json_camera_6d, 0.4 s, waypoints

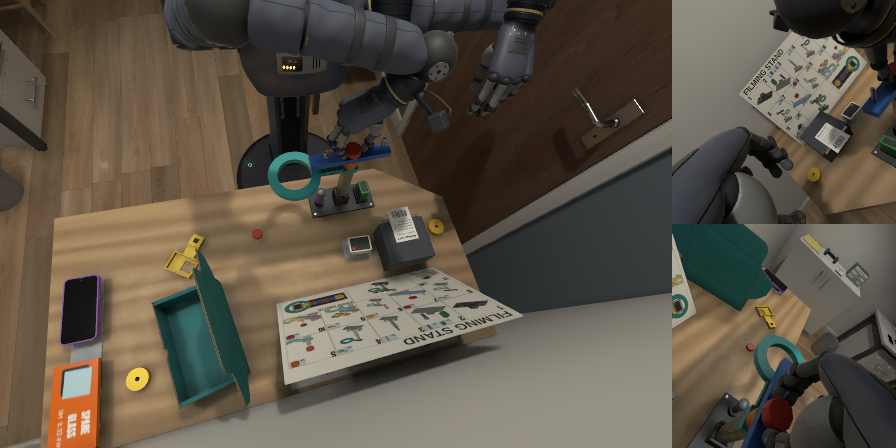R 36 -157 642, -11 35 93, -96 22 -19, 31, tips 16 23 125, 24 69 126, 6 69 125, -10 42 56, -22 42 51. L 281 -254 625, -12 36 92, 10 -92 38, 43, tips 14 -18 124, 24 -76 126, 6 -76 125, -10 -40 66, -22 -39 59. Base. Camera 784, 12 -36 -92
{"right": {"position": [0.036, -0.157, 0.642], "rotation": [0.267, 0.912, -0.312, -0.958, 0.215, -0.191], "gripper": 0.031, "thumb": [0.016, 0.023, 0.125], "index": [0.024, 0.069, 0.126], "middle": [0.006, 0.069, 0.125], "ring": [-0.010, 0.042, 0.056], "little": [-0.022, 0.042, 0.051]}, "left": {"position": [0.281, -0.254, 0.625], "rotation": [-0.988, -0.139, -0.072, 0.103, -0.921, 0.376], "gripper": 0.043, "thumb": [0.014, -0.018, 0.124], "index": [0.024, -0.076, 0.126], "middle": [0.006, -0.076, 0.125], "ring": [-0.010, -0.040, 0.066], "little": [-0.022, -0.039, 0.059]}, "base": [0.000, 0.000, 0.000]}

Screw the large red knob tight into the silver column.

{"right": {"position": [0.036, -0.156, 0.641], "rotation": [0.883, 0.463, -0.079, -0.459, 0.813, -0.360], "gripper": 0.042, "thumb": [0.015, 0.018, 0.125], "index": [0.024, 0.076, 0.126], "middle": [0.006, 0.075, 0.125], "ring": [-0.010, 0.041, 0.062], "little": [-0.021, 0.040, 0.056]}, "left": {"position": [0.281, -0.254, 0.625], "rotation": [-0.988, -0.139, -0.071, 0.103, -0.921, 0.376], "gripper": 0.043, "thumb": [0.014, -0.018, 0.124], "index": [0.024, -0.076, 0.126], "middle": [0.006, -0.076, 0.125], "ring": [-0.010, -0.040, 0.066], "little": [-0.022, -0.039, 0.059]}, "base": [0.000, 0.000, 0.000]}
